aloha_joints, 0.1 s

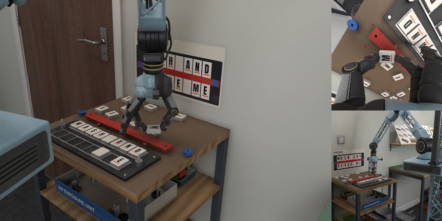R joints 29 43 24 115 -37 29 -93, 647 -99 67, 1 -1 -100, -44 90 -2, 38, tips 0 -31 175, 30 97 175, 0 30 178, -30 97 175. Torso joints 553. Base. Camera -215 -483 524, 85 34 -40, 38 -92 2
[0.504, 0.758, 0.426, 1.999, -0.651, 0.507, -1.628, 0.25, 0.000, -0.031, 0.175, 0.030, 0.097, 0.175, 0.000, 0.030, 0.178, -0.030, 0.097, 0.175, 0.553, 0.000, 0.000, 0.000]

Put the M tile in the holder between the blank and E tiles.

[0.532, 0.710, 0.469, 2.156, -0.764, 0.447, -1.792, 0.15, 0.000, -0.017, 0.172, 0.030, 0.094, 0.176, 0.000, 0.009, 0.171, -0.030, 0.095, 0.177, 0.553, 0.000, 0.000, 0.000]
